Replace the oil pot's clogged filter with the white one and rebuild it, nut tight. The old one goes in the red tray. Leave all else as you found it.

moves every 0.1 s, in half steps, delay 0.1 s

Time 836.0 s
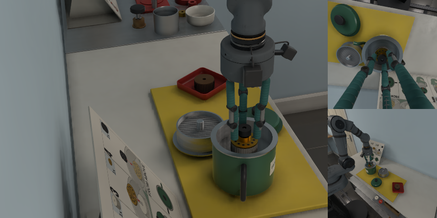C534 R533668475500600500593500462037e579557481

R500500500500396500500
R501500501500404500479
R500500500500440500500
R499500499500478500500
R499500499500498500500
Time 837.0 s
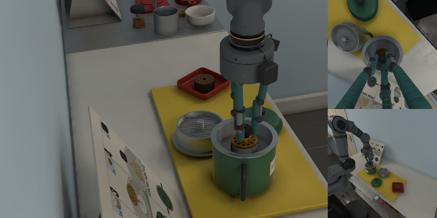C534 R533668475500600500599500485026e578557482

R501500501499604501500
R501500501499604501500
R501500501499604501500
R503500500499604501500
R503500500499604501500
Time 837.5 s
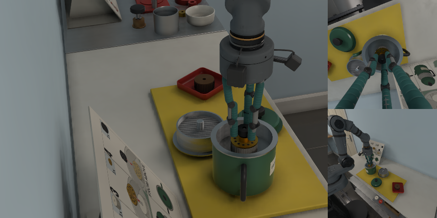C534 R533668475500600500543500410026e578557477

R503500500499604501500
R503500500499604501500
R503500500499604501500
R503500500500604500500
R503500500500604500500
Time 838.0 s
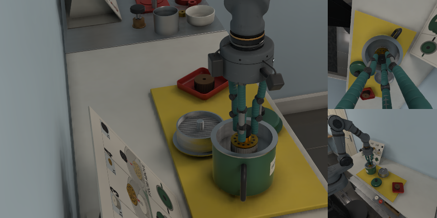C534 R533668475500600500450500413026e578557472

R503500500500604500500
R504500501500604500500
R504500501500604500500
R504500501500604500500
R504500501500604500500
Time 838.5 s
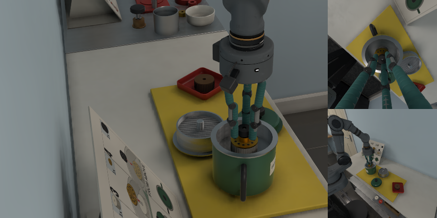C534 R533668475500600500400500493026e578557468

R504500501501604501500
R504500501501604501500
R504502501500606500500
R504502501500606500500
R504502501500602500500
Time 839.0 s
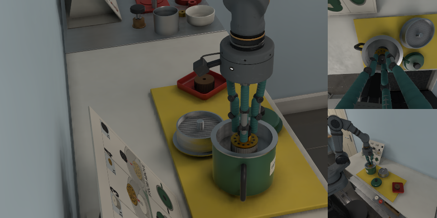C534 R533668475500600500436500576027e578558464

R504502501500568500500
hold
hold
hold
R499502499500504500515
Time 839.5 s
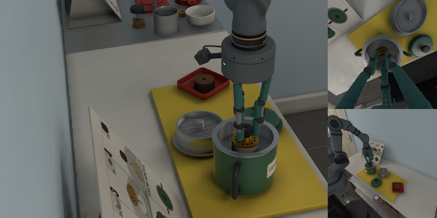C534 R533668475500600500459500591027e578558463

hold
hold
R500500500
hold
hold
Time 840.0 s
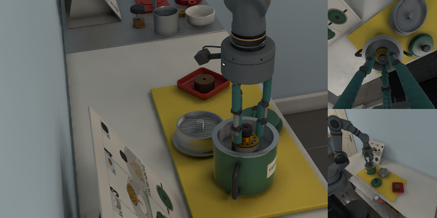C534 R533668475500600500461500592042e578558463

hold
hold
R500484500
R500468500
R497460503
R493464510499500499490
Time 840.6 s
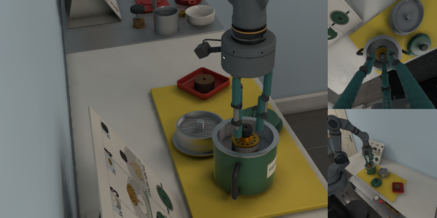C534 R533664475500600500461500592042e580557462

R477474536
R461490560
R451508577
R445524583
R447540581
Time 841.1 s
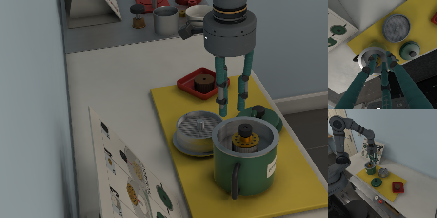C534 R523661491501600499461501592032e571559473

R451552577
R455564570
R461568560
R473556541
R484536523
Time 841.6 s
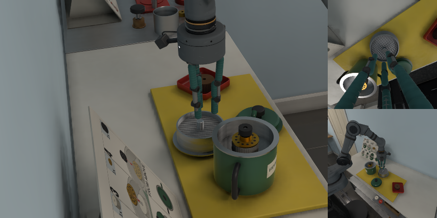C534 R513676507502600499461501592032e556567485

R493516510
R497504503
hold
hold
R500516497
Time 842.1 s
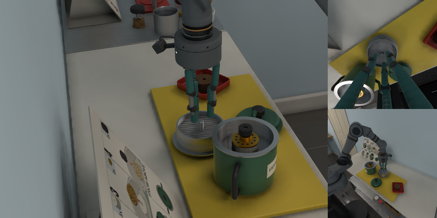C534 R511679509500600500461500592032e553569488

R500532497
R500538497
R499536499
R500522500
hold
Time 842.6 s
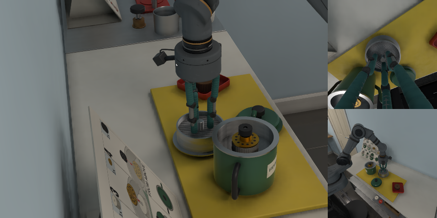C534 R511687509500600500461501592032e549572489

hold
R500498500501500501475
R500500500
R500500500500500500500
hold
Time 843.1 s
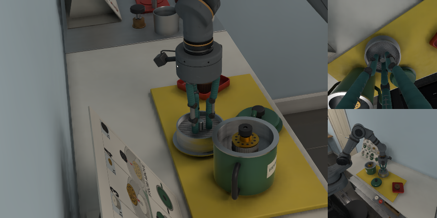C534 R511687509500600500461500592017e549573489

hold
hold
hold
hold
hold
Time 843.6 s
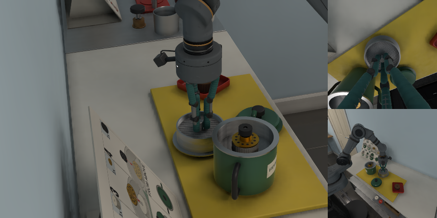C534 R511687509500600500461500592015e549573489

hold
R500486500
R500468500
R500438500
R500416500
R501402499
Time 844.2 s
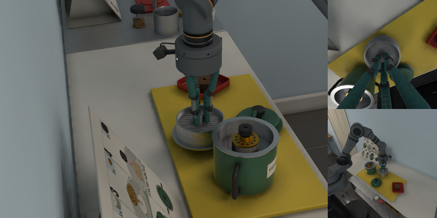C534 R511678509499600500461500592015e555568487

R504402496
R511406483
R520416467
R536436446
R547458429
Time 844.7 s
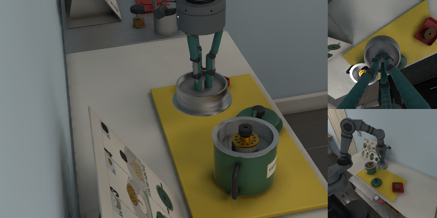C534 R513655505499600500461499592015e564562482

R553478419
R556494416
R555504417
R551506422
R539504440
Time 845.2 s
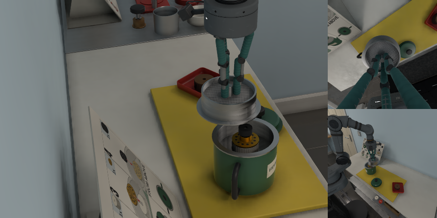C534 R528650482499600500461499592015e584557465

R525502464
R511502485
hold
R500500500
hold
